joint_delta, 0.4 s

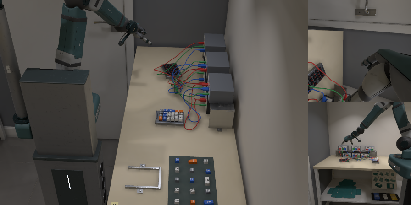R joints 28 12 123 -14 -62, 551 -287 255, 23 -72 -65, 96 29 2, 71, tips 15 -12 123, 15 104 124, 6 44 74. Torso joints 665. Base. Camera -1245 -426 1184, 80 5 -60, 6 -100 0

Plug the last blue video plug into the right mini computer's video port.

done
